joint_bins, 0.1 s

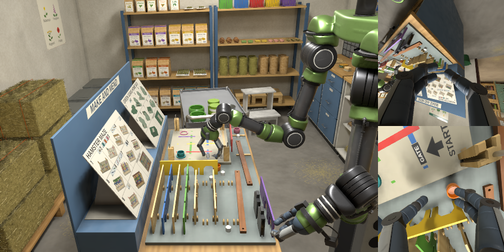R joints 0 6 111 -13 -80 -163, 544 -245 953, -2 0 -100, -94 33 2, 51, tips 0 -35 145, 12 34 146, -12 34 146. L joints 61 9 129 40 -98 -154, 405 468 1119, 46 -50 -73, 67 74 -8, 13, tips 0 15 146, 12 -14 146, -12 -15 147. Torso joints 682. Base. Camera 617 1109 1710, 2 -91 -40, -100 0 -4

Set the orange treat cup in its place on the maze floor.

126 125 129 127 130 130 104 128 128 128 128 128 128 128 128 128 128 128 128 128 128 128 26 128 128 128 128 128 128 128 128 128 128 128 128 128
